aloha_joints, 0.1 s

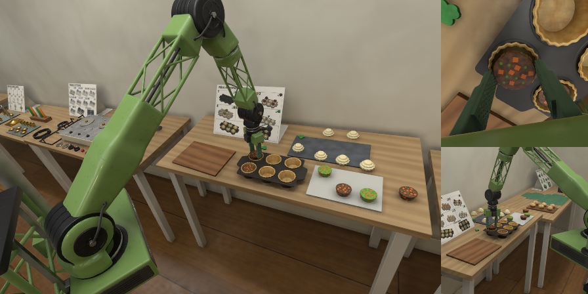R joints -17 52 110 0 18 22, 786 228 57, 0 0 -100, -9 -100 0, 56. Torso joints 816. Base. Camera 264 -588 822, 32 75 -58, 85 -50 -18
[-0.303, 0.912, 1.914, 0.006, 0.317, 0.390, 0.54, 0.816, 0.000, 0.000, 0.000]

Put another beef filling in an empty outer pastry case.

[-0.303, 0.920, 1.915, 0.006, 0.306, 0.389, 0.45, 0.816, 0.000, 0.000, 0.000]
